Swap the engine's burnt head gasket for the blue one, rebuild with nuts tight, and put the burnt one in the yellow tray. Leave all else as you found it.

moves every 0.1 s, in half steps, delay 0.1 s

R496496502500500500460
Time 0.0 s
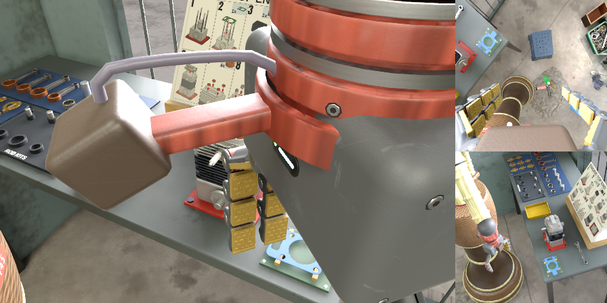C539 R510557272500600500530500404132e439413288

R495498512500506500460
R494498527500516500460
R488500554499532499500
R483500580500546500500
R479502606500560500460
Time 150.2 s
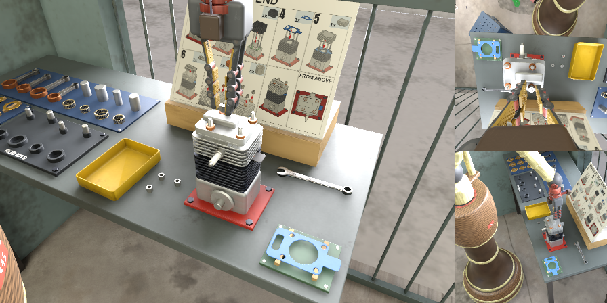C539 R499581387501600500408501539020e444432345

hold
hold
R499496499
hold
hold
hold
R499496499500500500488
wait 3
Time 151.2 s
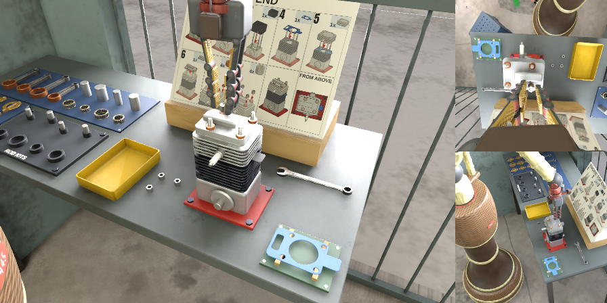C539 R499581388501600500408501539020e444432345

hold
hold
hold
hold
hold
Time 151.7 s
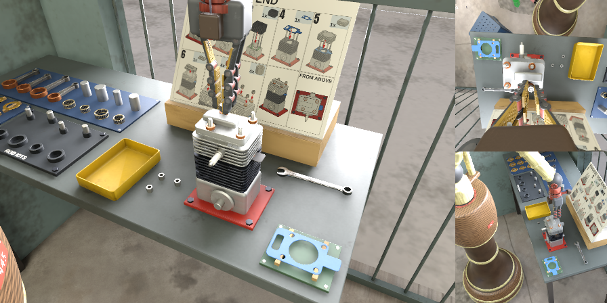C539 R499581388501600500408501538011e444432345

hold
R498496496500474500500
R500496497500428500500
R500496497500390500500
R500496497500376500500
R500496497500374500500
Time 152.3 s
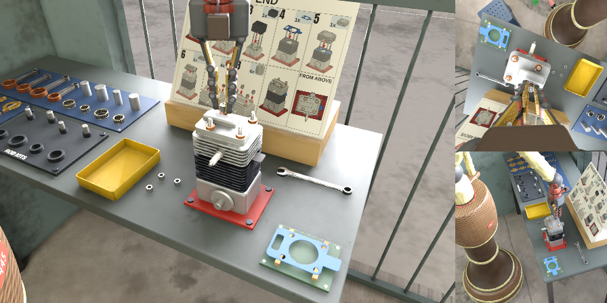C539 R499581388500600500400500498011e444432345

R500496497500374500500
R500496497500374500500
R499496499500374500500
R499496499499374499500
R499496499499374499500
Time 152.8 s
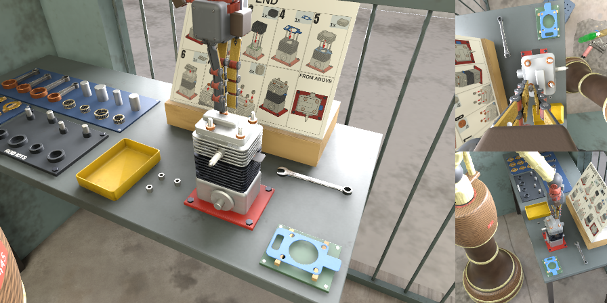C539 R499581388500600500465500406011e444432345

R499496499500374500500
R499496499500374500500
R499496499500374500500
R499496499500372500500
R499496499500372500500
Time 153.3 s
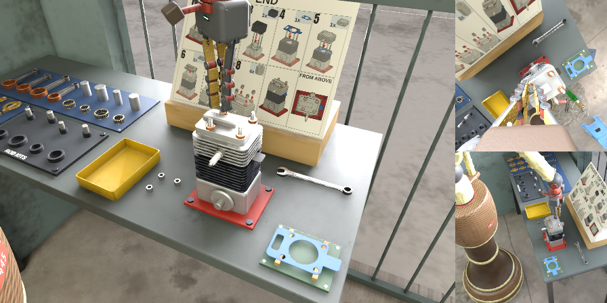C539 R499581388500600500559500419011e444432345

R497496497500374500500
R497496497500374500500
R497496497499374499500
R497496497499374499500
R497496497500374500500
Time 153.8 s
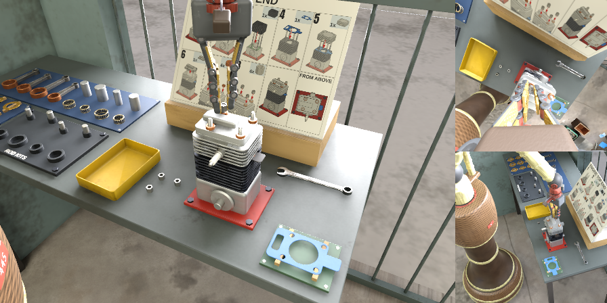C539 R499581388500600500599500515011e444432345

R497496497500374500500
R497496497500374500500
R497496497500374500500
R497496497500374500500
R498496496500398500509
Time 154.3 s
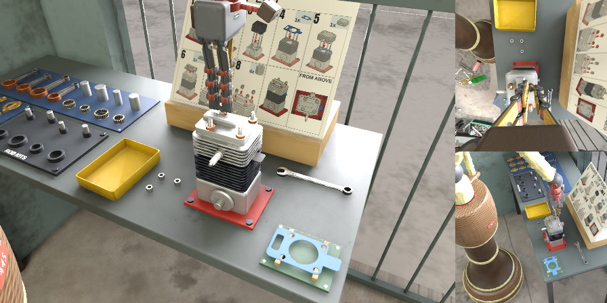C539 R499581388500600500533500594011e444431345

R498496496500444500500
hold
hold
hold
hold
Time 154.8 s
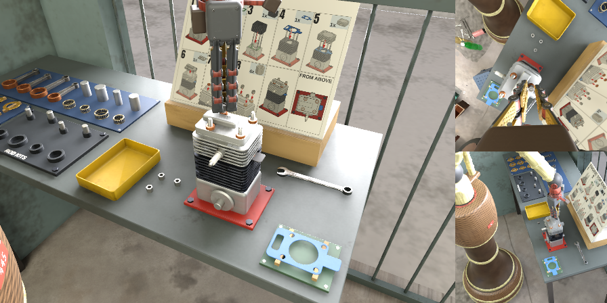C539 R499581388500600500487500599020e444431345

R499496499500526500500
R499496499500572500500
R499496499500610500500
R497498497500626500500
R498498496500628500500
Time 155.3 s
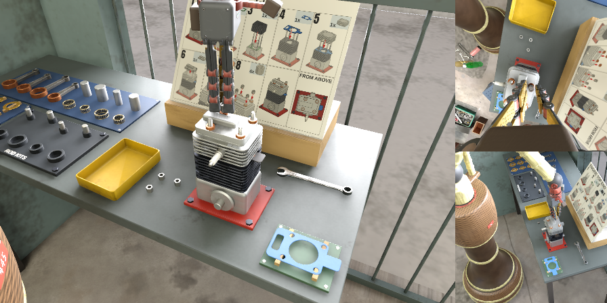C539 R499581388500600500528500596020e444431345

R498498496500626500500
R500496497500626500500
R499496499501626499500
R499496499501626499500
R497496497500626500500
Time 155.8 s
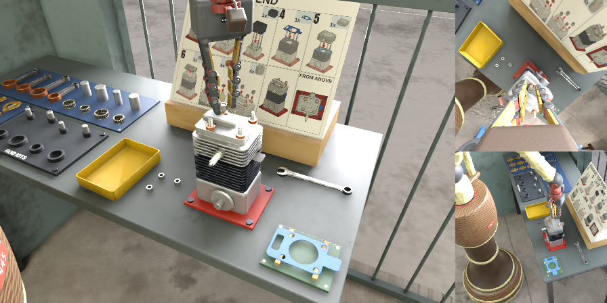C539 R499581388500600500598500519020e444432345

R498496496500626500500
R498496496500626500500
R498498496500626500500
R499496499501628501500
R499496499501628499500
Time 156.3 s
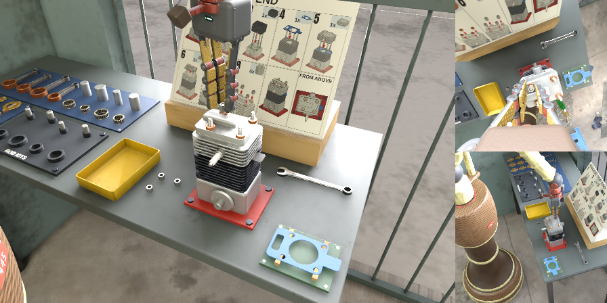C539 R499581388500600499562499422020e444432345

R499496499501626499500
R497498497500626500500
R498498496501626501500
R500496497501626499500
R500496497501626499500
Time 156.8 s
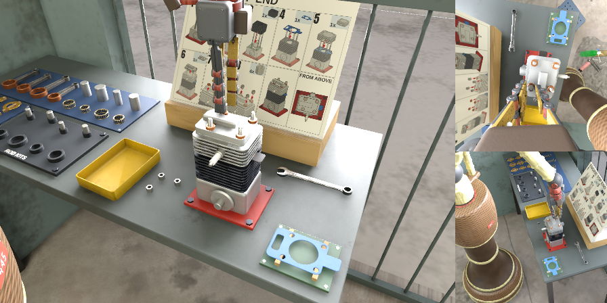C539 R499581388500600500459500409020e444432345

R497496497500626500500
R497496497501626501500
R499496499501626499500
R500496497501626499500
R497498497500600500500
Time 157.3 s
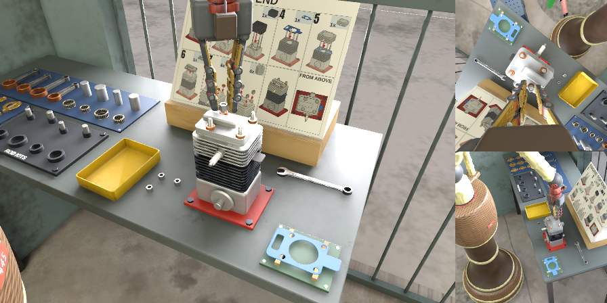C539 R499581388500600500400500494020e444432345

R498496496500554500500
hold
R499496499500502500500
hold
hold
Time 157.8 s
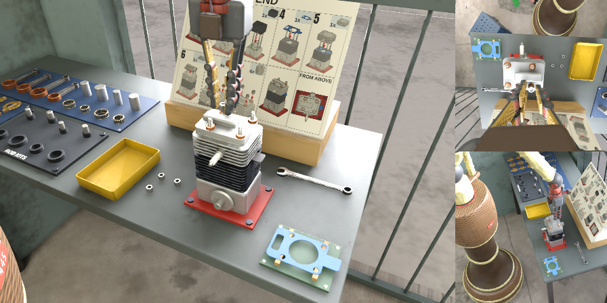C539 R499581388500600500408500539020e444432345

R498496496501500499488
hold
hold
hold
hold
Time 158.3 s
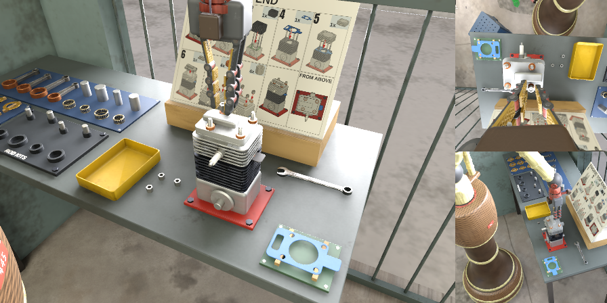C539 R499581388501600500408501539014e444431345

hold
hold
R499498499500500500496
R499498499500492500500
R499496499500450500504
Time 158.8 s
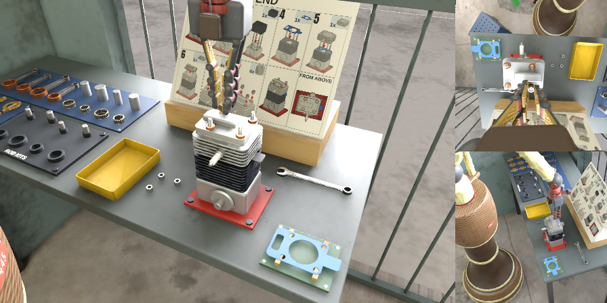C539 R499581388500600500408500539012e444432345

R499496499500406500500
R499496499500380500500
R499496499500374500500
R499496499500374500500
R499496499500374500500
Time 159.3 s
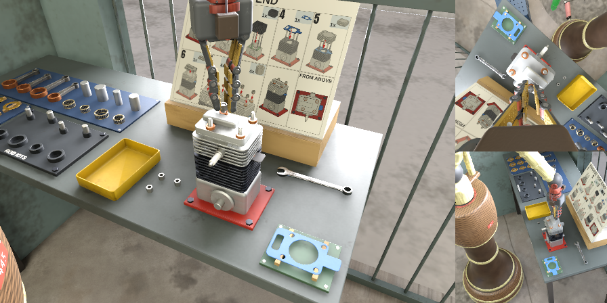C539 R499581388500600500410500456012e444432345

R499496499500374500500
R497496497500372500500
R497496497500372500500
R497496497500374500500
R497496497500374500500
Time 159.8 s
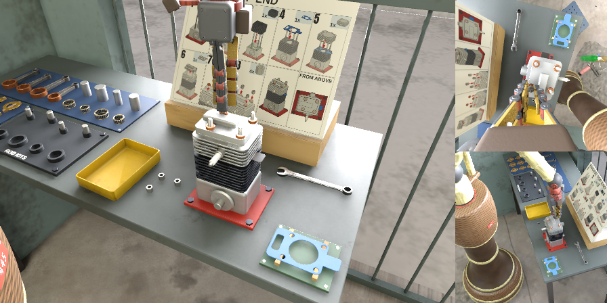C539 R499581388500600500487500401012e444431345

R497496497499374501500
R497496497499374499500
R497496497499374499500
R497496497500374500500
R497496497499374501500
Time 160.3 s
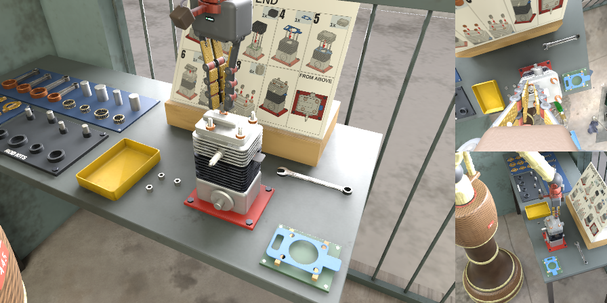C539 R499581388501600500582500442012e444431345

R497496497499374499500
R498496496499372499500
R498496496500372500500
R498496496500374500500
R498496496500374500500
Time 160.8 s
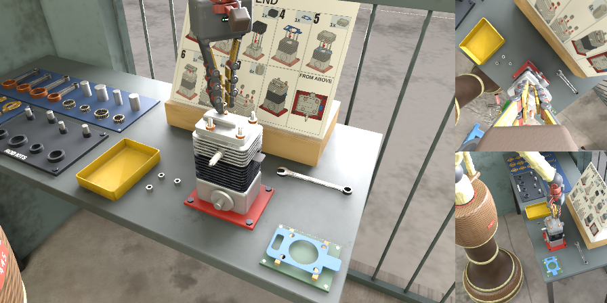C539 R499581388500600500589500546012e444431345

R500496497499374499500
R500496497499374499500
R499496499500382500500
R500494497500422500500
R498492496500466500500
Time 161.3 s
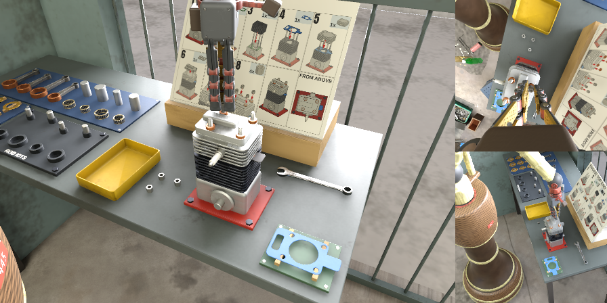C539 R499581388500600500502500600012e444431345

hold
hold
hold
R499488499
R499478499500504500500
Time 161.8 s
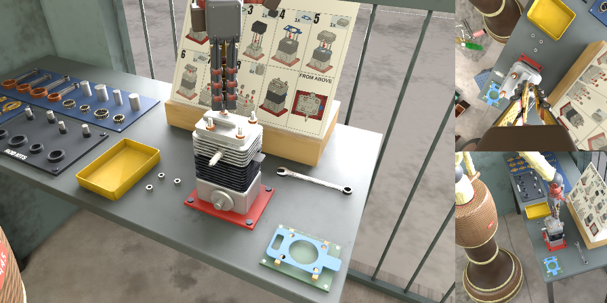C539 R499580388500600500487500599012e444431345

R497468497500514500500
R488466495500528500500
R470470491500546500500
R446480485500562500500
R417488481500580500500
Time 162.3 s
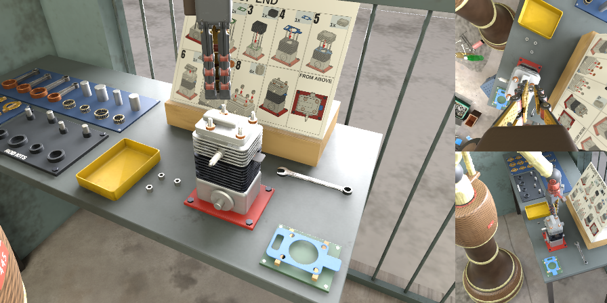C539 R496574387500600500511500599012e440427343

R396496477500592500500
R391506476501602501500
R400520476501608501500
R426546480501612501500
R450572486500612503500
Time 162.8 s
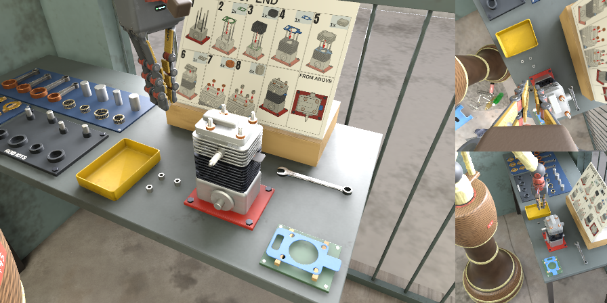C539 R470577382501600500586499550012e428421341

R476600491500610503500
R493610496501606501500
R498604496501594499500
R498586496501580499500
R496566496501556499500
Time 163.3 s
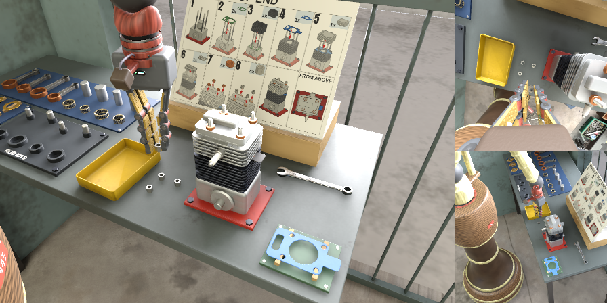C539 R467601381500600499597500474012e436434350

R497556497501534499500
R500564497501514499500
R501578499
R498582496
R499570499501500499500
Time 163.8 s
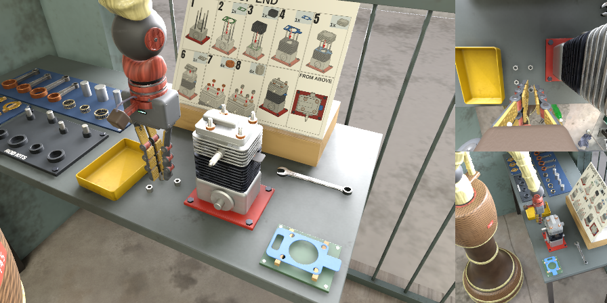C539 R467619381499600499589500454012e443449357

R497550497
R497530497
R498512496
R500502497
hold
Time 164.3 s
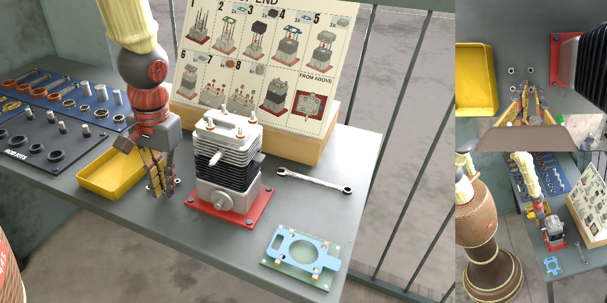C539 R467630381500600500589500454012e447459361

hold
R499498499
R499502499
R499506499
R500508497
R498508496
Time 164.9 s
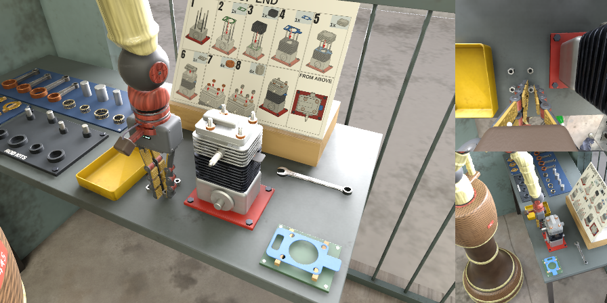C539 R467631381500600500589500454012e447460361

R498506496
R499496499
hold
hold
R498498496
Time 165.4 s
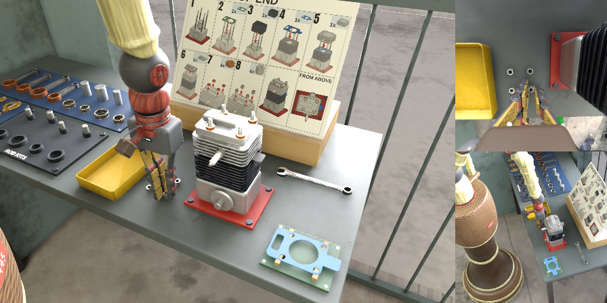C539 R467632381500600500589500454012e447461361

hold
hold
R497496497500500500512
hold
hold
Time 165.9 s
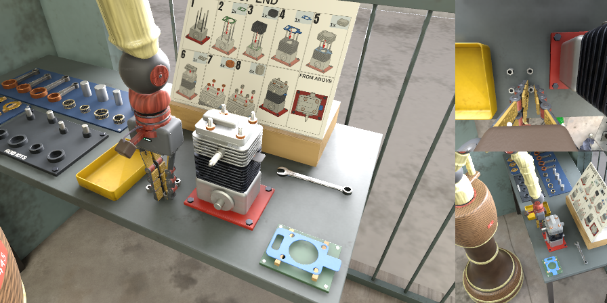C539 R467632381500600500589500454012e447461361

hold
hold
hold
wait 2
R500480497
R500460497501500499531
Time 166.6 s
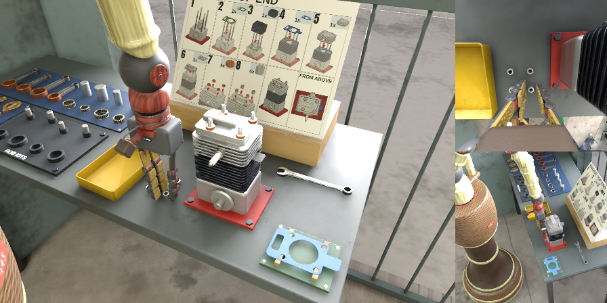C539 R467632381500600499589500454024e447461361

R499428499
R497404497
R499382499
R499374499
R500368500
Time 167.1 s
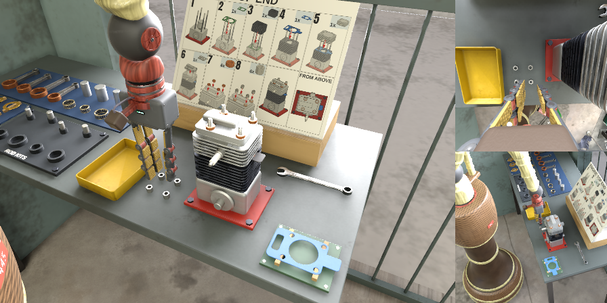C539 R467611381501600501589499454036e439440353

R501368499
R503370500
R507378498
R527400497
R551426498499500501540
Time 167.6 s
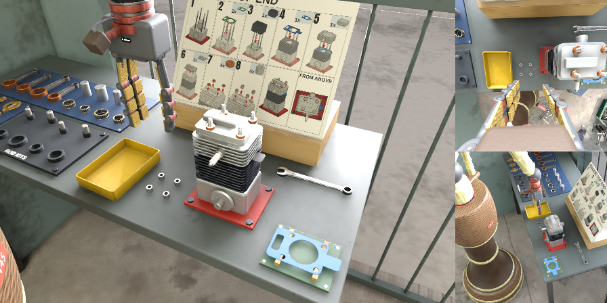C539 R467582381501600501589499454055e428423342

R583460495499500501540
R607482496499500501540
R616494492499502501540
R606496491500500500540
R578502493500500497540
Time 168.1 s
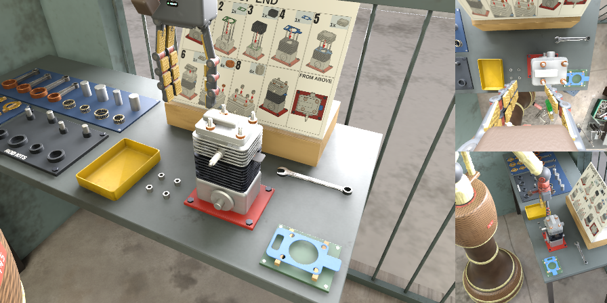C539 R488573380499600500589501454069e436422339

R549508494500500497540
R525516496500500497540
R510520498500500497537
R501516499
hold
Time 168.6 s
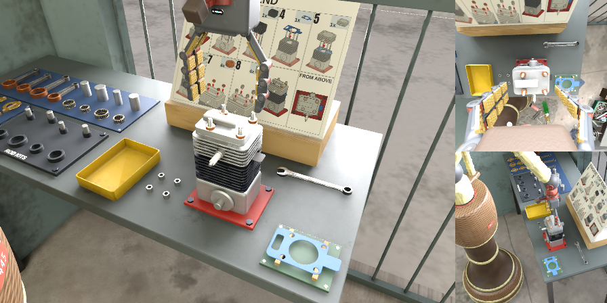C539 R501576379500600500589500454112e443428340

R500496497
hold
hold
hold
hold
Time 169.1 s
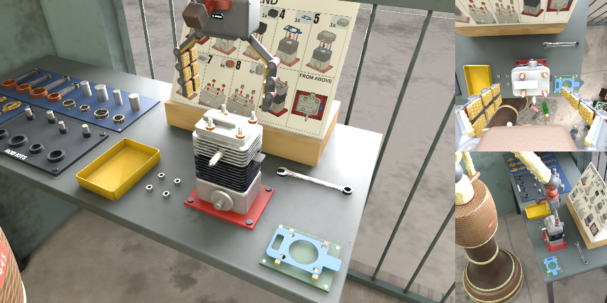C539 R501577379501600500589499454131e444428340

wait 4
R497512497501500501500
R499528499
R500554497
R501566499
R499572499
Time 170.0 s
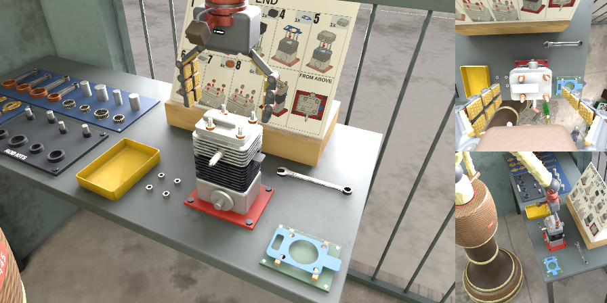C539 R501585379500600500589500454131e446432342

R499562499
R497546497501502499500
R497530497
R497514497
hold
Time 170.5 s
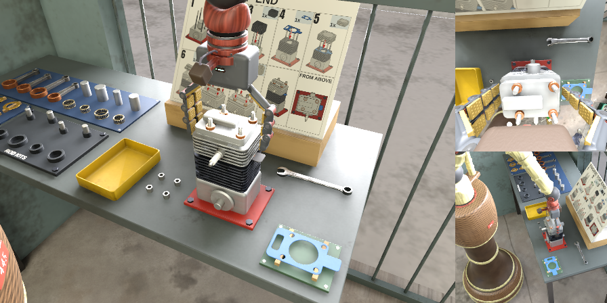C539 R501598380500600500588500453131e452441346

R500498497
R498498496500500500471
hold
hold
R499496499
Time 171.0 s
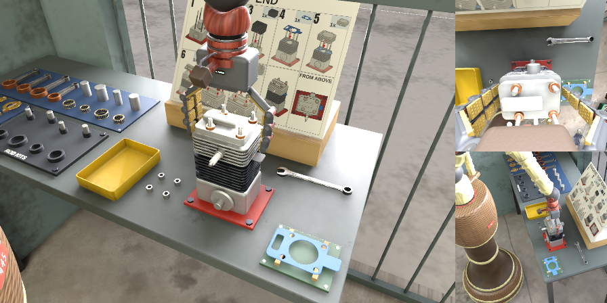C539 R501599380500600500588500453131e453442346

hold
hold
hold
hold
hold
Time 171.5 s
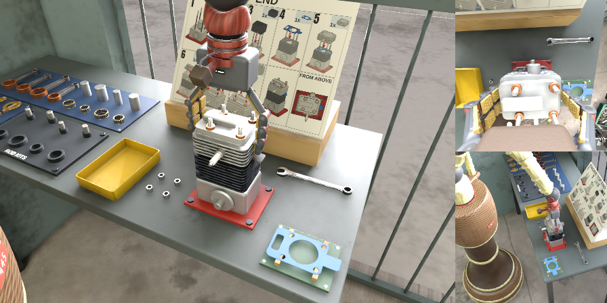C539 R501598380500600500588500453112e453442346

hold
hold
hold
hold
hold
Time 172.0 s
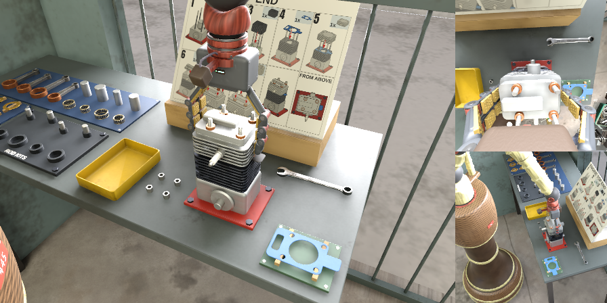C539 R501598380500600500588500453111e453442346

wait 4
R498488496
R498478496
R500466497
R499454499
R499452499
R499448499
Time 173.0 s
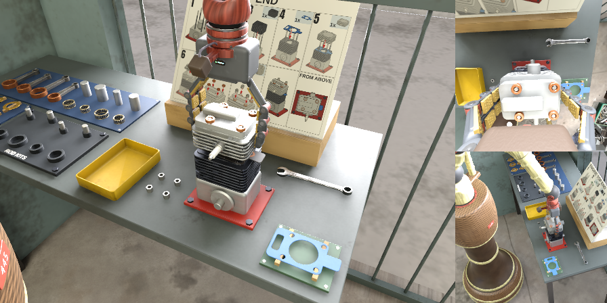C539 R501594380500600500588500453111e451439345

R500448497
R500450497
R497454497
R499454499
R499448499
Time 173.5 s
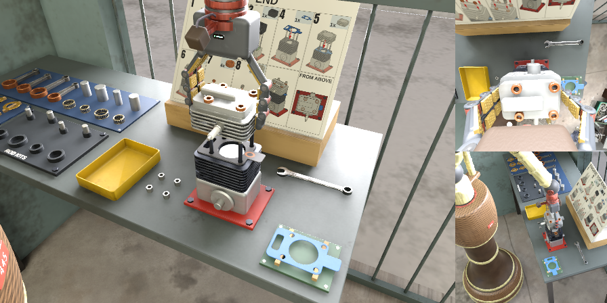C539 R501583380500600500588500453111e446431341

R499444499
R493444510
R485452525
R472468551
R458484572
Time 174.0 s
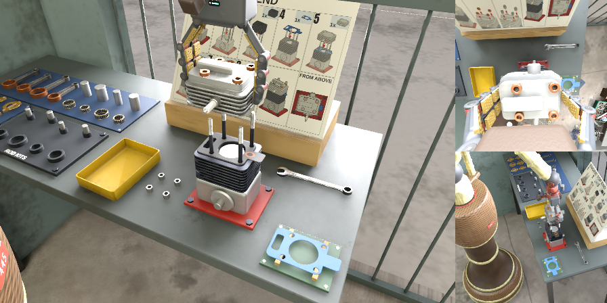C539 R499573383500600500588500453111e442426340

R444492596
R439492607
R438490612
R441490603
R451498586
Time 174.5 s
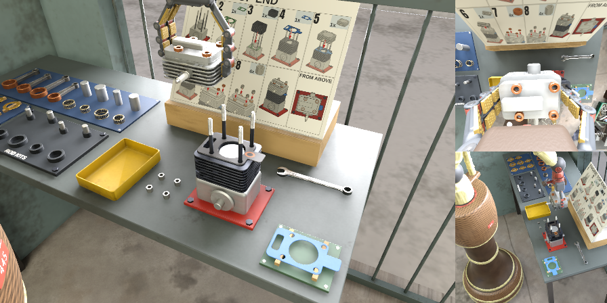C539 R484572411500600499588499453111e434429355

R463510564
R477536536
R489562517
R496594502
R499612499
